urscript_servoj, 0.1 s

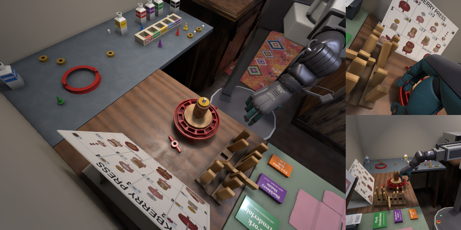R joints 18 86 48 -18 -53 30, 641 -228 178, -1 0 -100, 74 -67 0, 29, tips 15 25 122, 23 69 123, 6 69 123, -8 32 78, -18 32 70. Torso joints 718. Base. Camera 1023 -443 641, -53 -9 -85, -33 94 10
servoj([0.3188, 1.4965, 0.048, -0.3131, -0.9210, 0.5262])
rq_move(175)
set_thumb([0.015, 0.025, 0.122])
set_index([0.023, 0.069, 0.123])
set_middle([0.006, 0.069, 0.123])
set_ring([-0.008, 0.032, 0.078])
set_little([-0.018, 0.032, 0.070])
set_torso([0.718])
set_base([0.000, 0.000, 0.0000])

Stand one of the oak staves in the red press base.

servoj([0.3401, 1.4738, 0.059, -0.1837, -0.8484, 0.3112])
rq_move(179)
set_thumb([0.016, 0.028, 0.121])
set_index([0.023, 0.067, 0.123])
set_middle([0.006, 0.068, 0.123])
